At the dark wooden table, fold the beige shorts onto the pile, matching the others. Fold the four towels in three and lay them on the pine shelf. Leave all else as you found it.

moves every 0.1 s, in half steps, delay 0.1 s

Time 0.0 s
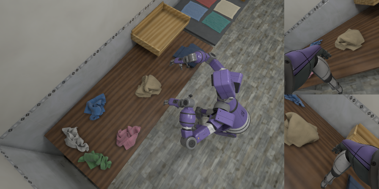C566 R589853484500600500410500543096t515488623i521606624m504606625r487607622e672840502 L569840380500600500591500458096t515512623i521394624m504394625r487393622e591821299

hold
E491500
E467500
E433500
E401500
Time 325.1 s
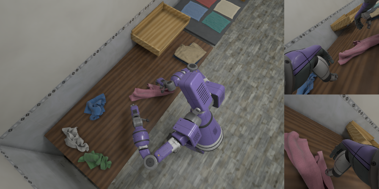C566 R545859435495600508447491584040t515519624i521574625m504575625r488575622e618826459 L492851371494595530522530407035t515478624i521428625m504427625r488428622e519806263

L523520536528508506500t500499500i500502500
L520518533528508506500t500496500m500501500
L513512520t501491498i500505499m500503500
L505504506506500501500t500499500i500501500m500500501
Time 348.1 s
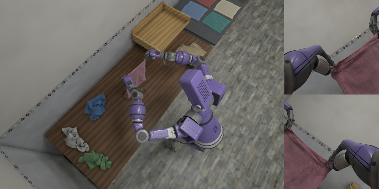C566 R515803472436575518428434520000t517538625i521551626m508550627r487547622e632811470 L474803421467575557538566435000t517459625i522447626m504452626r488453622e503794303

R530540477497500492500 L531538478493500495500
R530536477497498492500 L530538479492500496500
R530536477498500491500 L531538478492502496500
R529538475498500491500 L530536477492500496500
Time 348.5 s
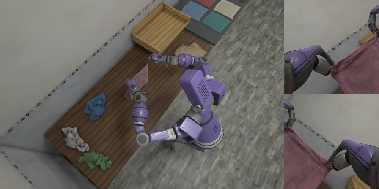C566 R520811468440578517425438521000t517538625i521551626m508550627r487547622e637813470 L480811416469579553539562432000t517459625i522447626m504452626r488453622e504796299

R528538478498500491500 L528538478492500496500e505502483
R528538478497500492500 L528538478493500495500
R530536477497500492500 L530536477493500495500
R530538477497500490500 L530538477492500496500
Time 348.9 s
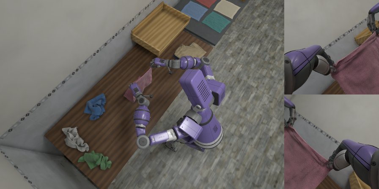C566 R527819463445582516421443523000t517538625i521551626m508550627r487547622e642815469 L487819411471582549541557429000t517459625i522447626m504452626r488453622e505798295

R530538477497500490500e523498500 L530538477492500496500
R528538478497498490500e523496500 L530538479491500495500
R530536477497498490500 L530538477489500493500
R531538475496500488500 L531538475489500493500
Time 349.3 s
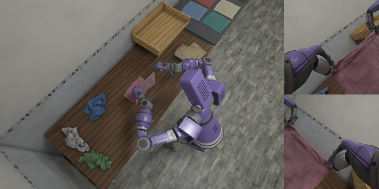C566 R534828457451586514417449523000t517538625i521551626m508550627r487547622e647815469 L493828406474586544543551426000t517459625i522447626m504452626r488453622e506800291

R531538475497500487500 L533538477489500493500
R529538475497500487500 L531538478488500494500
R530540477496500488500 L530540477487500493500
R531540475494500487500 L531540475488500491500e503498495
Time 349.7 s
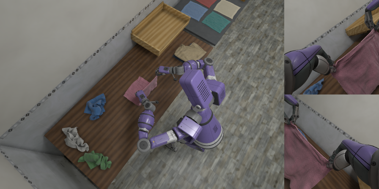C566 R542838451460591511413458525000t517538625i521551626m508550627r487547622e652817468 L501838399479591535546541421000t517459625i522447626m504452626r488453622e508802289

R531538475497500487500 L533538477489500493500
R529538475497500487500 L531536478489502496500
R530538477496500488500 L530540477488500494500
R530538477496500488500 L530540477488500491500
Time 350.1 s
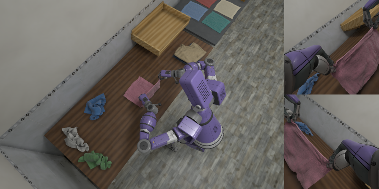C566 R549847445469595509409468526000t517537625i521551626m508550627r487547622e654818467 L509847394484595528547532418000t517459625i522447626m504452626r488453622e508803287

R530538477497500487500 L530538477489500493500
R530538474497500487500 L530538477488500494500
R531540475496500488500 L531540475488500494500
R530540477496500488500 L533540477489500493500
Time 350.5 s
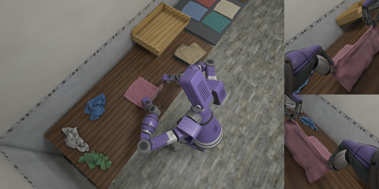C566 R555854441477597507407476527000t517537625i521551626m508550627r487547622e656819467 L515854389488597521549524416000t517459625i522446626m504452626r488453622e508805287

R528536478496500488500e504500499 L530536479489500493500
R519522485498500491500 L517522486
hold
hold
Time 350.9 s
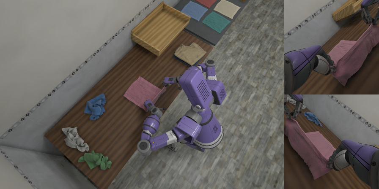C566 R560860437484598505405483527000t517537625i521551626m508550627r487547622e657820466 L520860385491598515550518415000t517459625i522446626m504452626r488453622e509807286

L500500500
hold
hold
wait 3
R485504507498502497500 L488504507496498498500
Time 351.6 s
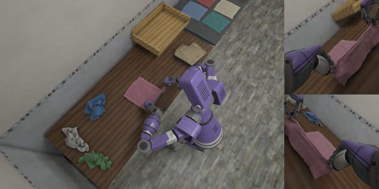C566 R560860437484599505405483527000t517537625i521551626m508550627r487547622e657820466 L520860385491598515549518415000t517459625i522446626m504452626r488453622e509807286

R471508515497504492500 L476506514492494496500e490492526
R465508520497504492500 L469508519491492495500e488490530
R468508520498504491500 L469508519493492495500e490494526
R469508519498504491500 L471508518493492495500
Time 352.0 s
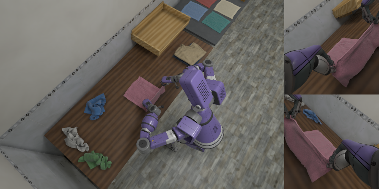C566 R555862439488599503405487529000t517537625i521551626m508550627r487547622e651821467 L516862388493599510553512416000t517459625i522446627m504452626r488453622e507806291

R468510518498504491500 L472508517492492496500
R469514519497504492500 L472514517492492496500
R471522518497504492500 L472522517493492495500
R472522517497506492500 L474524515493492495500
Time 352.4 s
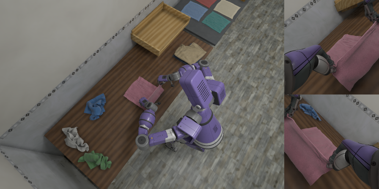C566 R549864444495600502406494533000t517537625i521551626m508550627r487547622e643823467 L510864391497600504558506419000t517459625i522446627m504452626r488453622e505806297

R472522517498506491500 L476524514493492495500
R471524518498504491500 L476524514493492495500
R472524517497504492500 L477524516493494495500
R477524513497504492500 L478524514493496495500
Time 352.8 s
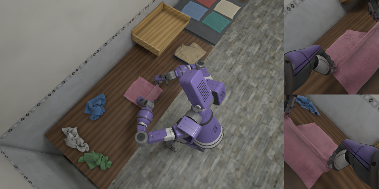C566 R543869447502600500407502536000t517537625i521551626m508550627r487547622e635826466 L504870394501600499563499423000t517459625i522446627m504452626r488453622e504808302

R481528512498504494500 L481526512495496497500
R483528511499504496500 L483528511495496497500
R485528510499502496500 L485528510495496497500e498502520
R484528512498502494500 L483528511495498497500
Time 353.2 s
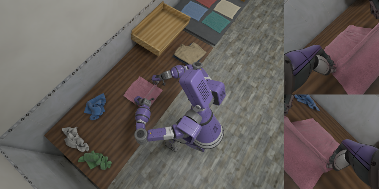C566 R538876450507600497408507539000t517537625i521551626m508550627r487547622e629829464 L500876397505600494566492425000t517459625i522446627m504452626r488453622e503809309

R484528512498504494500 L483526511498498497500
R488524507498504497500 L488526507498496497500
R492520503499502498500 L491520505
R494520505499502498500 L495520504497498500500
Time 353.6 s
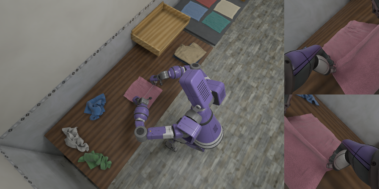C566 R535882452510599495409511541000t517537625i521550626m508550627r487547622e626831463 L496882399508599492567489427000t517459625i522446627m504452626r488453622e503812312

R494520505499504498500 L495522504496496498500
R494522505500504497500 L492522503
R494520505500504497500 L492518503499496498500
R496512501499502498500 L497512502
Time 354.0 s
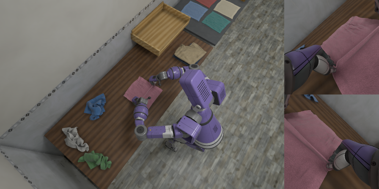C566 R534886453512599495411513543000t517537625i521550626m508550627r487547622e623832462 L495886400509599490569487428000t517459625i522446627m504452626r488453622e504814315

hold
hold
hold
R497498502t501531486i499484493m497489494r500503500e498492504 L496500501t502472487i497519492m501508495r500498500
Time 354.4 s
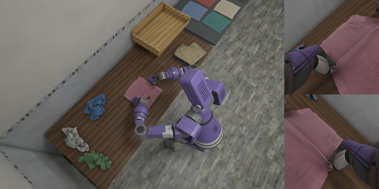C566 R533887453512599494411514543000t517537625i521550626m508550627r487547622e623833461 L495887400510599490569486429000t517459625i522446627m504452626r488453622e504814315

R495498504t499514494i500498498m496500497r500507500 L494498502t500490495i499503498m500495499r500493500
Rt498494498i501514500m497513499r499516500 L497498502t498511499i499489499m501485500r499483500
Rt498486499i501519500m498516500r500518500 Lt497518500i498485500m500482500r500482500
Rt497482500i501518499m498514499r501513500 Lt498521500i498483499m501484499
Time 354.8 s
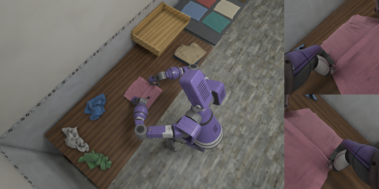C566 R533887454513599494411514543005t517537624i521558626m505557625r487557622e623832462 L494887401509599490569486429005t516462623i522441626m504443626r487442622e504814315

Rt499488501i501510500m499511500r501509500 Lt499512500i499491499m500489499r500491500
Rt500496501i501503500r500506500 Lt500504500m501495500r500494500
Rm500503500 Li500501500
Rt500501500 Lt500499500
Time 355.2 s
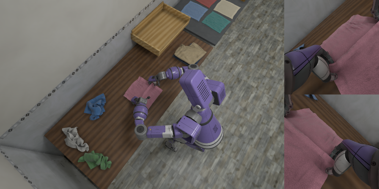C566 R533887454512599494411514543034t515522625i521571625m504571625r488571622e623832462 L494887401509599490569486429034t515478624i521429625m504429625r487429622e504814315

L498500501t500499500
R497498502 L495498504
R492494506 L494494505
R491492507 L492492506
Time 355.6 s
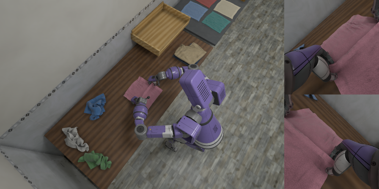C566 R532887454512599494411514543033t515523625i521571625m504570625r487571622e622832462 L494887401509599490569486429032t515477624i521429626m505429625r487429622e504814316

R492494506 L493494508
R492496506 L493494508
R491492507 L489492509
R481480512501500502500 L481480512501500502500
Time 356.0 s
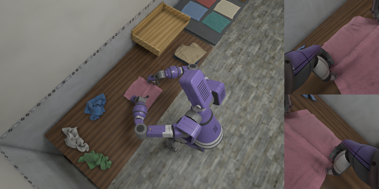C566 R530885456512599494411514544033t515523625i521571625m504570625r487571622e620831462 L492885403509599490569486429032t515477624i521430626m505429625r487429622e503813317

R472470517504500505500 L474468515505500503500e498482507
R470464521503500508500 L469464519507500505500
R468466520502500506500 L468468520504502505500
R458480528502500506500 L457482529504502505500
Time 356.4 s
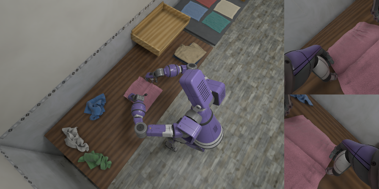C566 R524879460509600496411510544033t515523625i521571625m504570625r487571622e617828462 L486879407507600493569490428032t515477624i521430626m505429625r487429622e503810318

R447494536503500508500 L443494537507500505500
R440500540505502506500 L437500542507500505500
R438500541505502506500 L437500542505502506500e504502548
R438500541505502509500 L437500542505502506500e507502551
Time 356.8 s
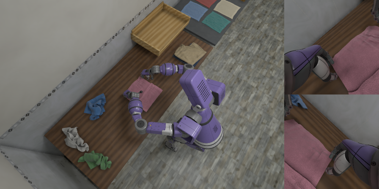C566 R511877468504600498411504544033t515523625i521571625m504570625r487571622e606827458 L472877416503600497569496427032t515477624i521430626m505429625r487429622e504811328

R444500539505502509500 L440500540507502505500e510506548
R467500523 L464498526505500503500
hold
R500500500
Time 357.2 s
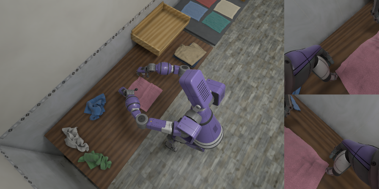C566 R503877474500600500411500545033t515523625i521571625m504570625r487571622e599826454 L463877422501600500568499427032t515477624i521430626m505429625r487429622e505811335

hold
R498504501 L499504498
R491516507498504497500 L497518505496494498500
R483530511495510491500 L496532511492488493500
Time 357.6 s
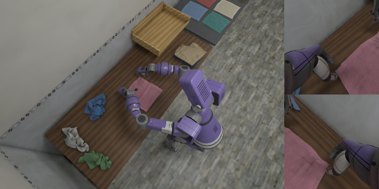C566 R502879474501600499411501546033t515523625i521571625m504570625r487571622e597826453 L463878422501600499570499428032t515477624i521430626m505429625r487429622e506812336

R480536513494512489500 L497538512491488492500
R481536512495510491500 L496536511492488493500
R489530506498506494500 L498530507496492495500
R498524501 L500524503
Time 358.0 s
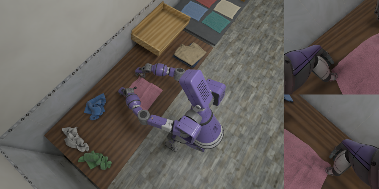C566 R499885476507600495415509552033t515523625i521571625m504570625r487571622e588824446 L463886424507600494575491434032t515477624i521430626m505429625r487429622e509815344

R501524502 L501522502
R501522502 L500522500
R500514500
L500504500
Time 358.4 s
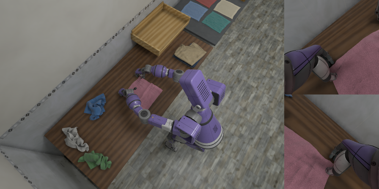C566 R499890477508600495415509552033t515523625i521571625m504570625r487571622e585825442 L463890424507600494575491435032t515477624i521430626m505429625r487429622e510818346

hold
hold
Rt500504500i500497500m500498500r500496500 Lt500498500i500503500m499503500r500503500
Rt500506500i500495500m500495500r500494500 Lt500496500i500506500m499505500r500506500
Ri500495500 Lt500496500m500505500
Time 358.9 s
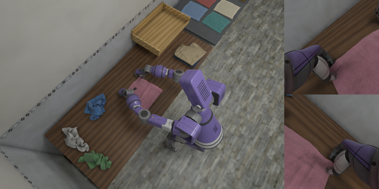C566 R499890477508600495415509552028t515526625i521568626m504568625r487568622e585826442 L463890424507600494575491435028t515475624i521432626m504432626r487432622e510819347

Rt500505500i500495500m500495500r500494500 Lt500496500i500506500m500506500r500506500
Rt500505500i500495500m500495500r500494500 Lt500496500i500506500m500506500r500506500
Rt500505500i500494500r500494500 Lt500496500i500506500m500506500r500506500
Rt500505500i500494500m500495500r500494500 Lt500496500i500506500m500506500r500506500
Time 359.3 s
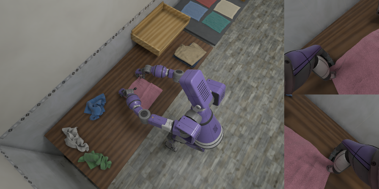C566 R499890477508600495415509552016t515531625i521562626m504562625r487561622e585826442 L463890424507600494575491435017t515471624i521439626m504439626r487439622e510819347

Rt500506500i500494500m500495500r500494500 Lt500496500i500507500m500506500r500506500
Rt500506500i500494500m500495500r500494500 Lt500496500i500507499m500506499r500506500
Rt500507499i500493499m500495500r500494500 Lt500495500i500507499m500506499r500506500
Rt500507499i499493499m500495500r500494499 Lt500494500i500507499m500506500r500506500
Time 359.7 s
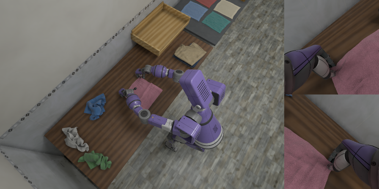C566 R499890477508600495415509552007t515536625i522557626m504558625r487554622e585826442 L463890424507600494575491435008t515468625i521445626m504445625r487445622e510819347

Rt500507499i499493499m500495500r500494499 Lt500493500m500505500r500506500
Rt500506500i499494499m500495500 Lt499492499i499506498m500506499r500505499
Rt500506500i500494499m500495500 Lt499491499m500506499
Rt500506500m500494500r500499500 Lt500490497i499504499m501505498
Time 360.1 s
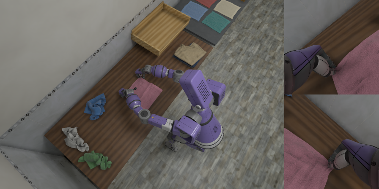C566 R499890477508600495415509552000t514541625i521551626m504552626r487548621e585826442 L463890424507600494575491435001t516466626i521452625m503448627r487452622e510819347

Rt501508498m500498499 Lt501478492i499509497m501508496
Rt503522492i498487495m500493497 Lt503467485i498516493m502512493
Rt504534485i497481491m501490494 Lt503466484i498517492m502513493
Rt505536483i498480490m501489494
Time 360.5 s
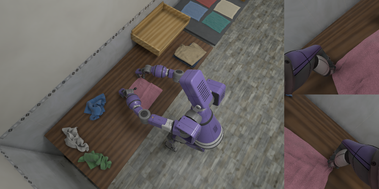C566 R499890476508600495415509552000t512543625i520548625m503549626r487547621e585826442 L463890424507600494575491435000t516461625i521454624m505448627r487453621e510819347

hold
hold
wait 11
R497502500
hold
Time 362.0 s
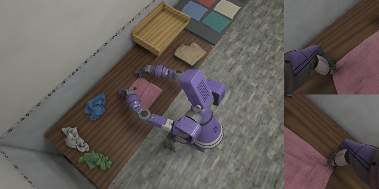C566 R499890477508600495415509552000t512546624i521548625m503549626r487547621e585826442 L463890424507600494575491435000t516462625i521454624m508449626r487453621e510818347

hold
hold
R502490499 L500494497
R504480499 L502482496
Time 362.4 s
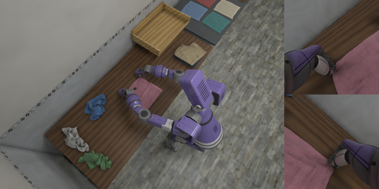C566 R499890476508600495415509552000t512546624i521548625m503549626r487547621e585825442 L463890424507600494575491435000t516462625i521454624m508449626r487453621e510818347

R506474498 L503474498
R506472498 L503472498
R506472498e516488520 L503472498
R506476498e514486517 L503476498
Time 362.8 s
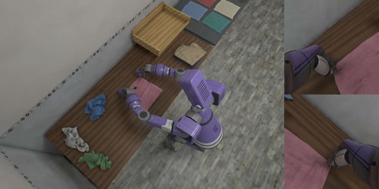C566 R500884476508600496415509553000t512547624i521548625m503549626r487547621e589824447 L464884423507600494575491435000t515462625i521454624m508450626r487453621e508815343

R503484498 L502484499
hold
Rt503499500i500499500m501500500r500502500
Rt503496500i500502500m501502499r500504500
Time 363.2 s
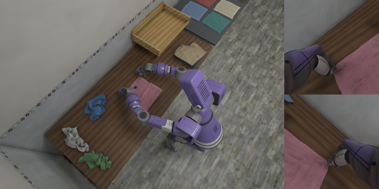C566 R501882476508600496415509552000t512547624i521548625m503549626r487547621e590823448 L464881423507600494575491435000t515462625i521454624m508450626r487453621e508814342

hold
hold
Rt503519492i498489496m501495498
Rm501495498 Lt503469485i498515492
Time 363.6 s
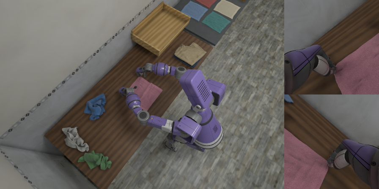C566 R501882476508600495415509552000t513542624i521551625m504551625r487551621e590823448 L464881423507600494575491435000t515462625i521454624m508450626r487453621e508814342

R502500499501500502500t503507497i500499499m500504500r500508502 L502500499501500502500t502481491i499503498m496502497r499491502
R503498498502500503500t502483501i501519501m500517501r500518502 L503498498502500503500t500507499i501482502m496484500r498479502
R506498498501500504500t502468501i501529501m499527501r500529500 L503498498502500503500t500525501i501471502m497471500r500467500
R505498496501500504500t501471501i502528500m500522500r500521499 L502496499502500503500t500531502i501472501m499475500r500476500
